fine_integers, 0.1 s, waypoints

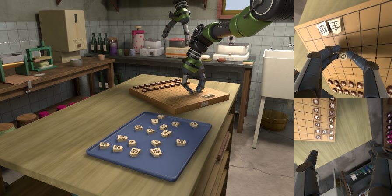R 745 -200 250, 26 0 -96, 96 -11 26, 126, tips 0 -75 146, 12 74 147, -12 74 147. L 537 -29 49, -7 -21 -97, 59 78 -21, 16, tips 0 17 146, 12 -15 146, -12 -17 147. Base. Camera 81 911 349, 58 -75 -31, -79 -61 -1
74482,-19993,24972,21980,19689,3004,12610,0,-7485,14559,1151,7365,14673,-1151,7365,14673,53693,-2941,4920,9810,29619,-3557,1600,0,1719,14551,1152,-1454,14557,-1151,-1729,14682,0,0,0

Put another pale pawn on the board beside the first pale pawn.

74445,-19884,24999,21972,19687,2986,12610,0,-7483,14560,1152,7360,14675,-1152,7360,14675,53530,-2413,6748,9685,29628,-3526,2543,0,2219,14551,1151,-1954,14557,-1152,-2129,14682,1,-18,3
